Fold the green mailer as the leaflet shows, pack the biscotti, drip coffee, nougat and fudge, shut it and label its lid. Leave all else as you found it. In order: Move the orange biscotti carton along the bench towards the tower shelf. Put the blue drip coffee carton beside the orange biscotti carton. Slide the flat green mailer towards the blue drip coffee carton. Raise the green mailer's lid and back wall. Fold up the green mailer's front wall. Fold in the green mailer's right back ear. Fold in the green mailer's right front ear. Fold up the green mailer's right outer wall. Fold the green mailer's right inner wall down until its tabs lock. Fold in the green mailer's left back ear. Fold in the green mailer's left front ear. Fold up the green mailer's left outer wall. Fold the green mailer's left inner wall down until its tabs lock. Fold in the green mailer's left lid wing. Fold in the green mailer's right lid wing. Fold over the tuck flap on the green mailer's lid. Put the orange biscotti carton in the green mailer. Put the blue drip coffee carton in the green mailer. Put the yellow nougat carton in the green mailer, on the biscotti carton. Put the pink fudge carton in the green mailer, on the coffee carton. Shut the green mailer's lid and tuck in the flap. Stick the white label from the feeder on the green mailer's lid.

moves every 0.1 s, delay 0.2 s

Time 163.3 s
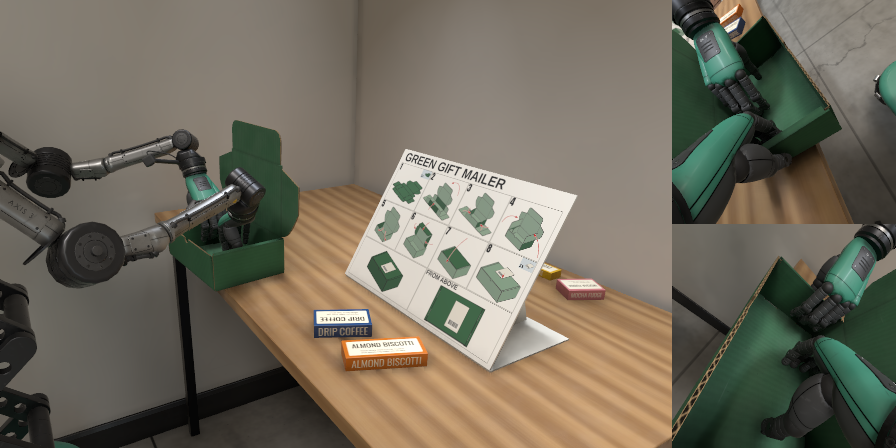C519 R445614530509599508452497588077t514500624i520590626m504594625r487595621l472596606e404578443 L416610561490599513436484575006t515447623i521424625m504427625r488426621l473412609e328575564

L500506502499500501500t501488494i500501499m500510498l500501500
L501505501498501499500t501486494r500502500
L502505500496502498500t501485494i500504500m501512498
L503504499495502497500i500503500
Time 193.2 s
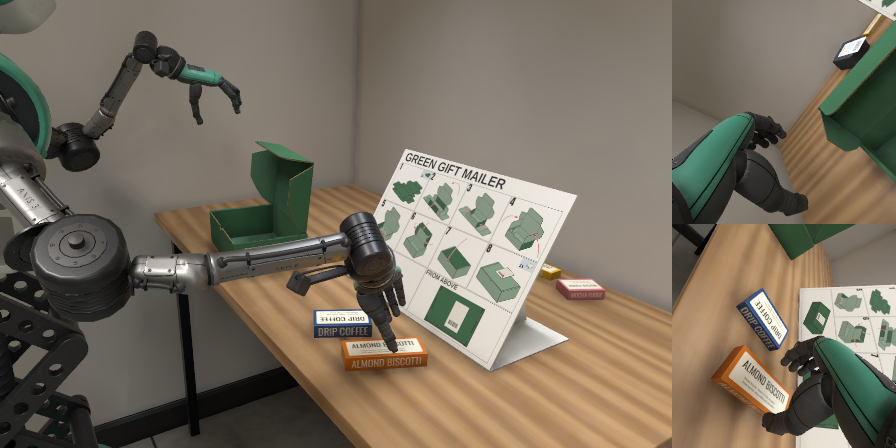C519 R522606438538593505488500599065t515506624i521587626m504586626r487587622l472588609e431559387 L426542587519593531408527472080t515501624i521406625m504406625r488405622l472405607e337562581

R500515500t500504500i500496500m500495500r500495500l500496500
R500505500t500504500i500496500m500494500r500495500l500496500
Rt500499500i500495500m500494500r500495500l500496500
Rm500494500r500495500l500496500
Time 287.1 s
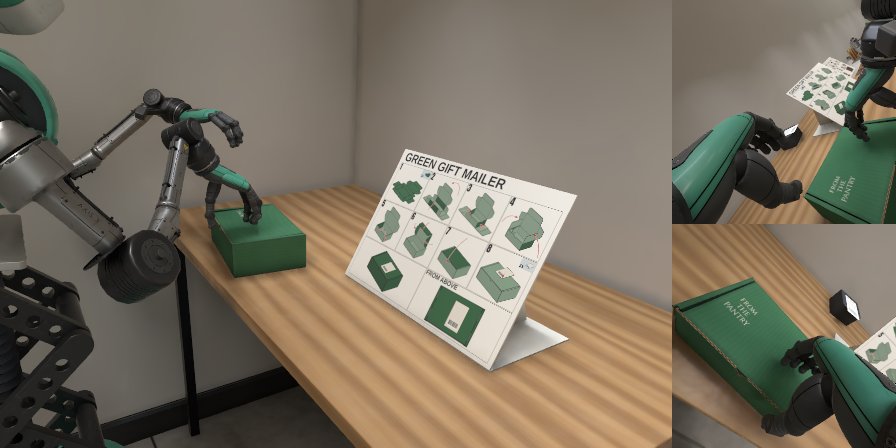C519 R443589532499600499581501559070t515505624i521587625m504593625r487592622l472593608e425581442 L430562578553582479423557529052t515486624i521419626m504418625r488417622l472415609e323582570

R534483453500486492500t500504500i500494500m500495500r500496500l499499499e512488445
R534483453500486492500t500504500i500495500m500495500r500495500l499501499
R534483454501486492500t500504500i500495500m500495500r500495500l499503498
R534484454501486492500t500504500i500496500m500495500r500495500l499503498
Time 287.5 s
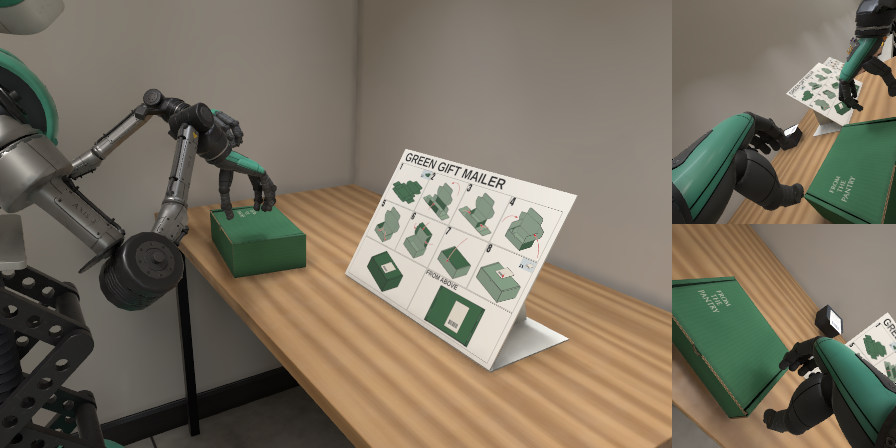C519 R455580517509600500570494571058t515510624i521579625m504587625r488587622l473583611e430578427 L430562578553582479423557529055t515488624i521418626m504418626r488417622l472415609e323582570

R534485453500487492500t500504500i500496500m500495500r500495500l499503498
R534485453500487492500t500504500i500496500m500495500r500495500l499508498
R533485454501487492500t500504500i500496500m500495500r500495500
R524488467501490494500t500504500i500496500m500495500r500495500
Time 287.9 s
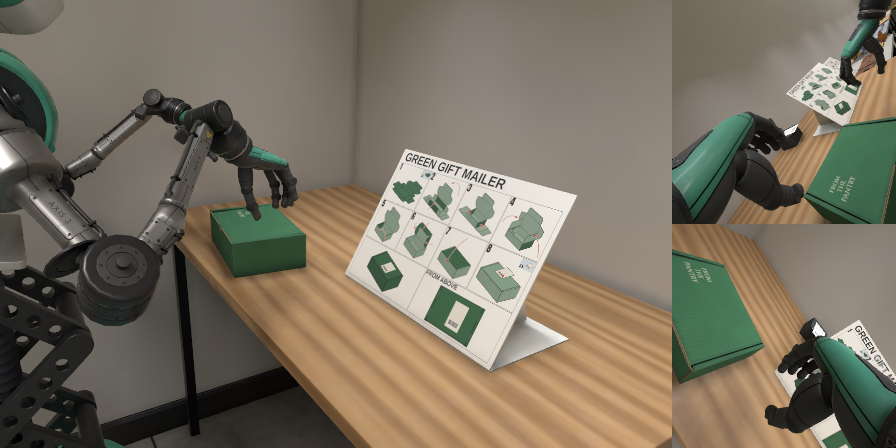C519 R469573498521598504553486583047t515515624i521574625m504581625r488581622l473582611e431570404 L430562578553582479423557529055t515488624i521418626m504418626r488417622l472415609e323582570

R511494484500495497500t500504500i500496500m500495500r500495500
Rt500504500i500496500m500495500r500494500
Rt500504500i500496500m500495500r500494500
R500500501t500504500i500496500m500495500r500494500
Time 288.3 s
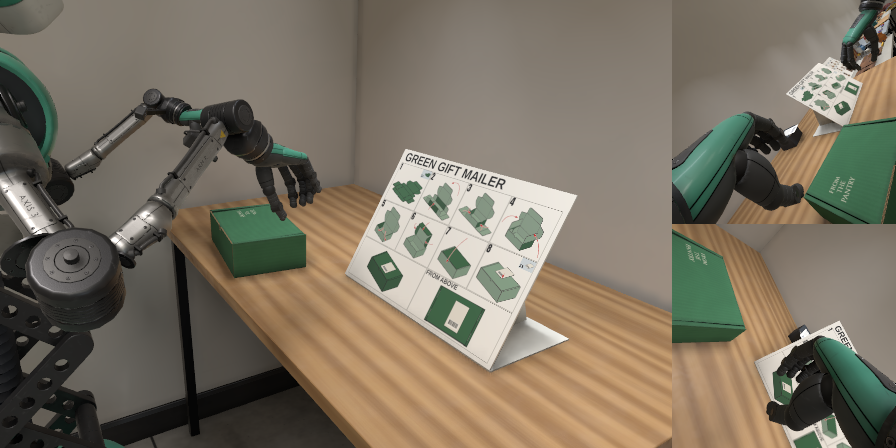C519 R480568485528596508540481590037t515520624i521569625m504575625r488574622l472590609e427563390 L430562578553582479423557529055t515488624i521418626m504418626r488417622l472415609e323582570

Rt500504500i500496500m500495500r500494500
R500495500t500504500i500496500m500495500r500494500e500494499 L500494499e498494501
R499486500500500499500t500504500i500496500m500495500r500494500e499483497 L499486500501500499500e494483504
R499477500t500504500i500496500m500495500r500494500e499473496 L499477500e492472505
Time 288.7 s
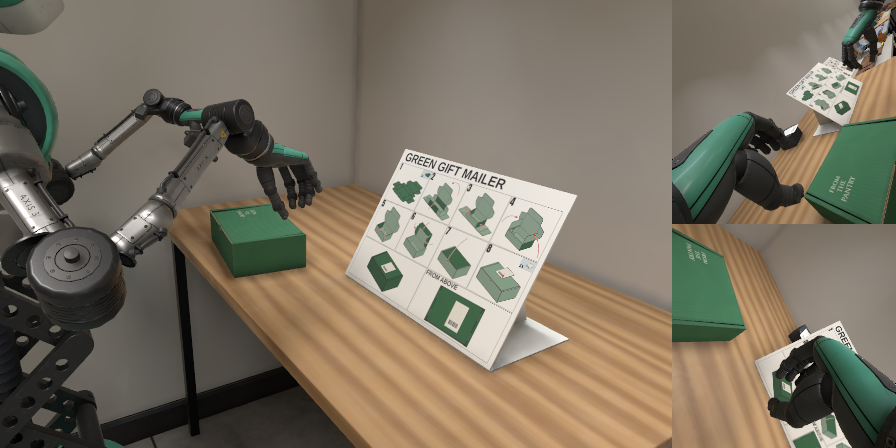C519 R480568485528596507540481590027t515524624i521564625m504568625r488567622l472590609e427563390 L430562578553582479423557529055t515488624i521418626m504418626r488417622l472415609e323582570

R498472499t500504500i500496500m500495500r500494500e499469497 L498473500e493468506
R499471499t500504500i500495500m500495500r500494500e500469498 L499471499e495468505
R500475500t499504500i500495500m500495500r500494499e499472498 L500475500e496470503
R501478500t499504500i500495500m500495500r500494499e498473499 L501478500e496472502
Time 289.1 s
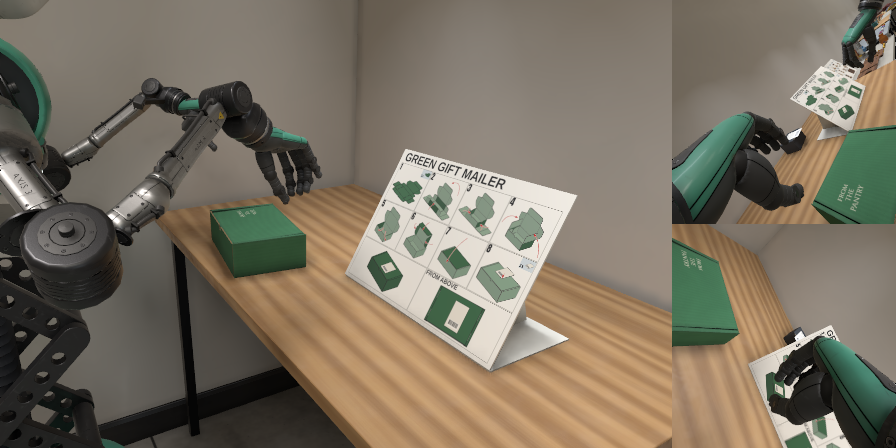C519 R479560485529595508540481590016t516529624i521559625m504562625r488560622l472590609e428554389 L429554578554582480424558530055t515488624i521418626m504418626r488417622l472415609e320573572

R501481500t500504500i500495500m500495500r500495500e498475499 L501480500e495473501
R501482500t500504500i500496500m500495500r500497500e498475498 L500482500e495474500
R500487500t500504500m500495500e496476498 L500487500499500500500e495476498
R500494500t500504500m500496500e497485498 Le496485499
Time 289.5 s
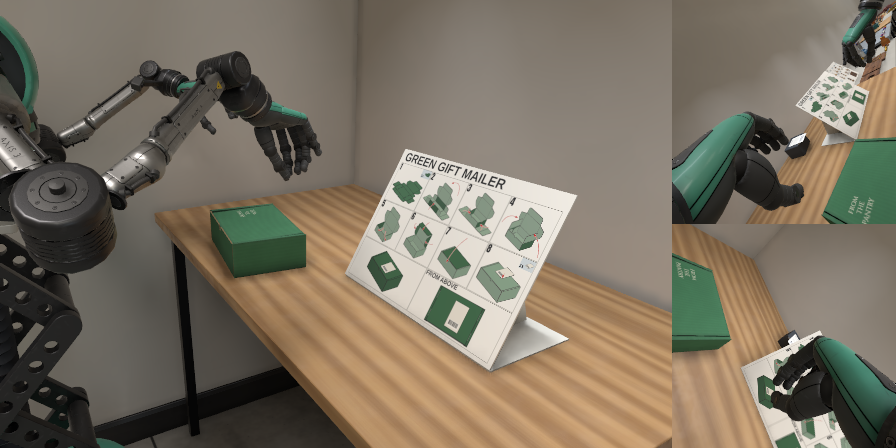C519 R480550485529595507540481590006t515534624i521553626m504556625r488552621l472590609e427543389 L430544578554582480424558530055t515488624i521418626m504418626r488417622l472415609e319561573

R500500500500500501500t500505500
Rt500505500 L500503500500500501500
Rt500505500
Rt501510497i499494498m500497499
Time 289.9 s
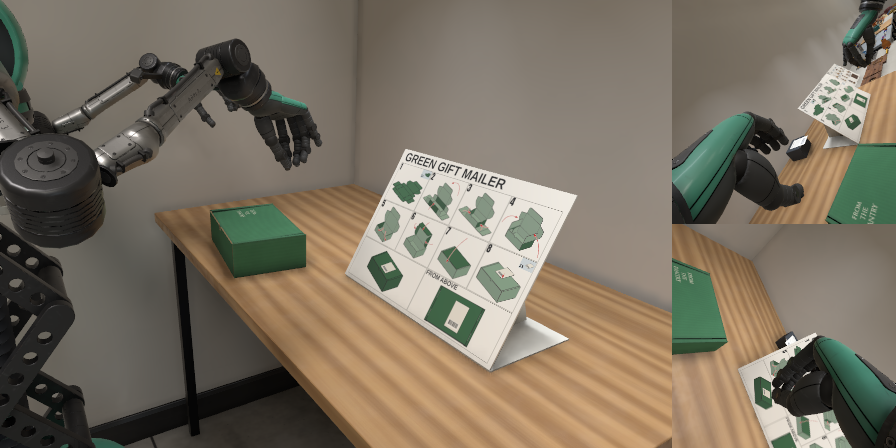C519 R479547485529596507540481590000t515538625i521551626m504551625r488551621l472590609e426537388 L429541578554582479424558529055t515488624i521418626m504418626r488417622l472415609e317555573

Rt503523489i498487494m500494496l501499500
Rt504528485i498483492m500492496
Rt503522490i499486494m500495497
Rt503513494i500490496m501497499l500499500 B503498495
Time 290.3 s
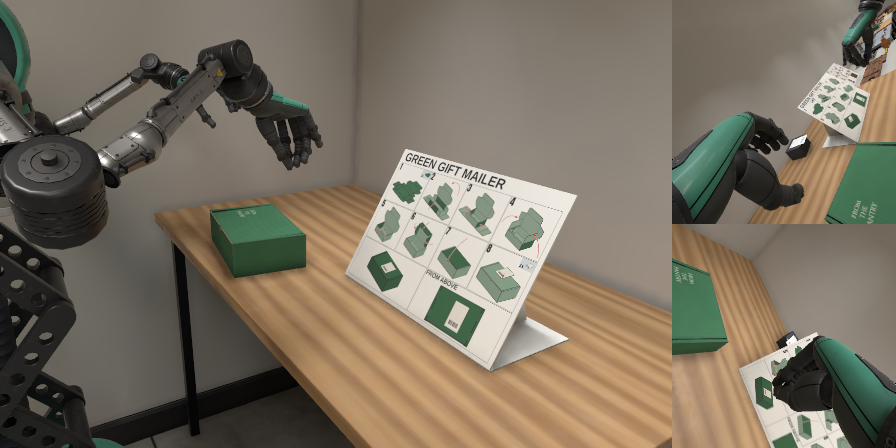C519 R480547485528596507540481590000t514543624i520551626m504549625r488551621l472590609e426537388 L430541578553582479423557529055t515488624i521418626m504418626r488417622l472415609e317555573

Rt501504498i500495498m501499500 B509493487
Rt501498499i501498499m500501500 B516488476
B522482467
Rl500499500 B527478458
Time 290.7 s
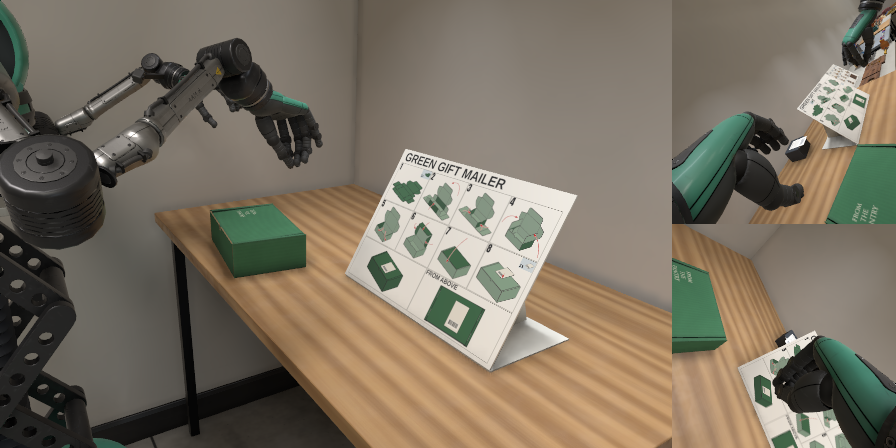C519 R481546483529596507541481589000t514544623i521551626m504549625r488551621l473588609e427537387 L432541577554582479424558530055t515488624i521418626m504418626r488417622l472415609e320555573

B531473451
Rt500502500m500499501 B535470445
Rm501499500 B538467440
B540466436
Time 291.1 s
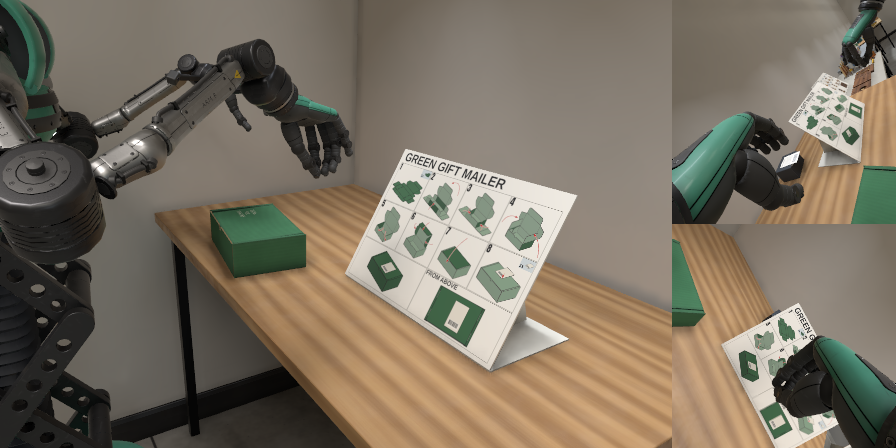C519 R495547466529596504551481584000t514541623i522551625m504550624r488551621l473587609e430537376 L457541564551582473428557538055t515488624i521418626m504418626r488417622l472415609e345555573

Ri500498500 B541465434
B542464434
B541465436
Ri499497499 B539467439
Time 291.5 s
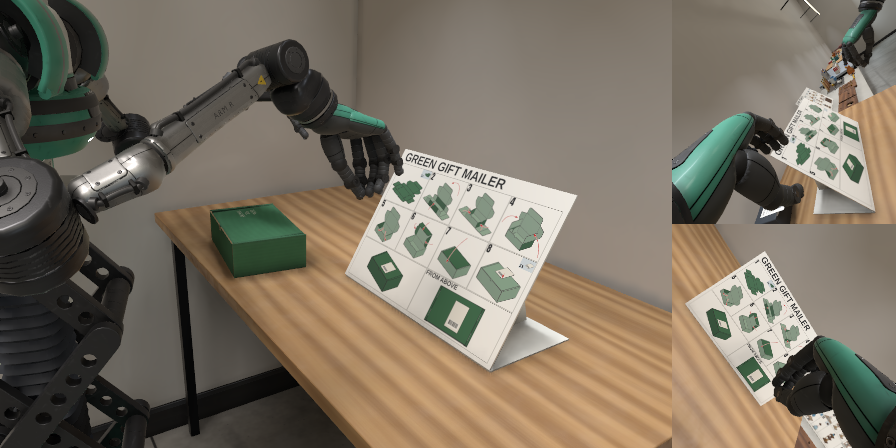C519 R512547434529596499565481574000t514541623i522551626m504550625r488551621l473587609e432537358 L492541538545582464436557551055t515488624i521418626m504418626r488417622l472415609e383555567

Rt501503500 B536470444
B532473449
Rt501503499 B527477457
B522481465
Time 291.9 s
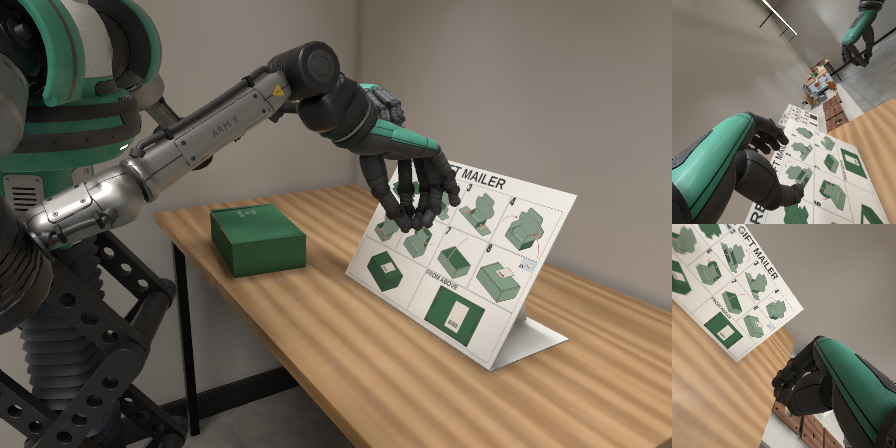C519 R524547401528596494577481561000t514541624i522550626m505550625r488551621l473587609e432537340 L522541506538582457445557561055t515488624i521418626m504418626r488417622l472415609e420555554

B517487475
B510492484
hold
L498499503
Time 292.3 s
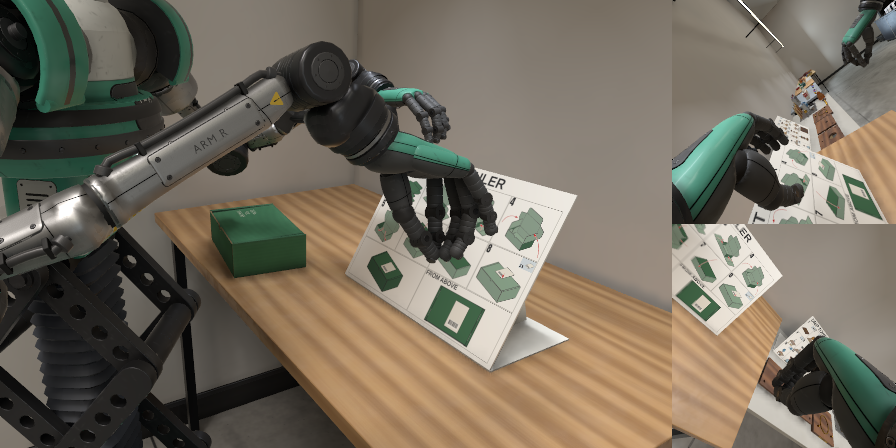C519 R528547380528596491583481553000t514541623i521551626m505550625r488551621l473587609e430537329 L537541485533582454452557567055t515488624i521418626m504418626r488417622l472415609e440555543

hold
hold
hold
Rt501504500
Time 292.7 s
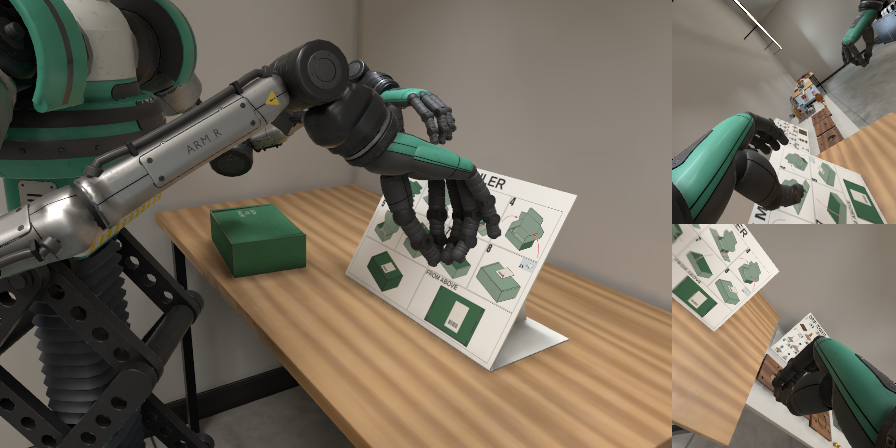C519 R527547379528596490583481552000t514541623i521551626m505550625r488551621l473587609e429537328 L538541483533582453453557567055t515488624i521418626m504418626r488417622l472415609e442555542

hold
hold
Rt501503499
Rt500502499
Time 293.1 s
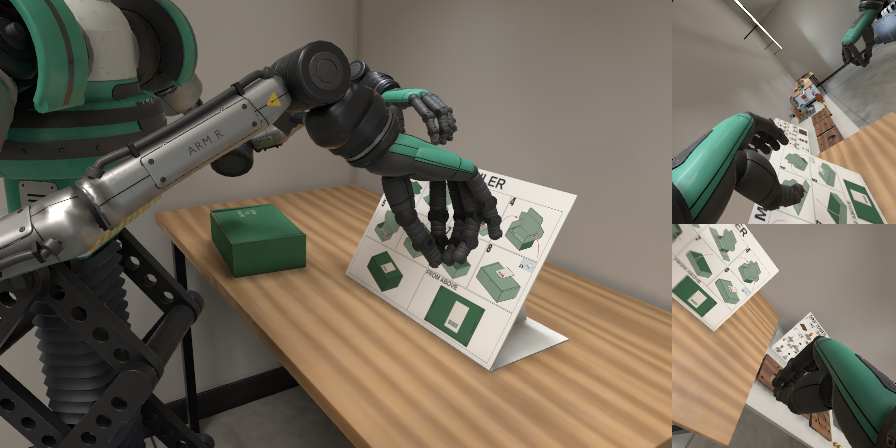C519 R528547378528596490583481552000t514541624i521551626m505550625r488551621l473587609e429537328 L538541483533582453453557567055t515488624i521418626m504418626r488417622l472415609e442555542

Ri500498499
Ri500497499
Rt501503499
L495501510500498500500
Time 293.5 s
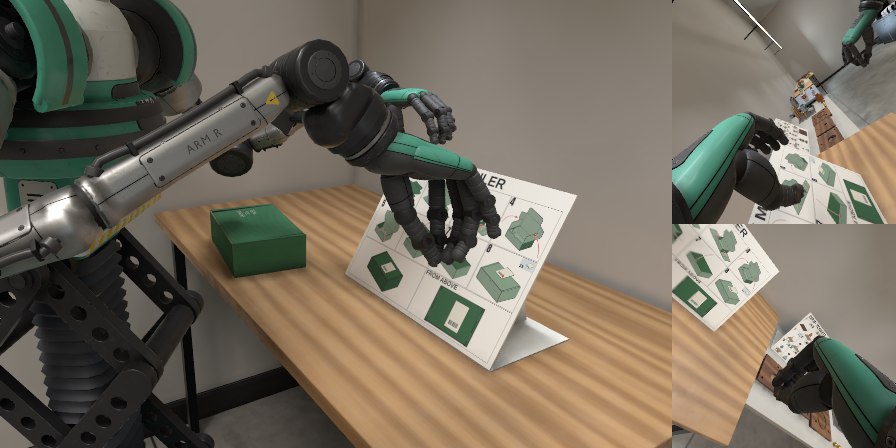C519 R528547378528596490583481552000t514541624i522551626m505550625r488551621l473587609e429537328 L538541483533582453453557567055t515488624i521418626m504418626r488417622l472415609e442555542

Rt501503499i499497499 L486504531499492499500
L478506549499488499500
L474507556499487499500
L475507557499486499500
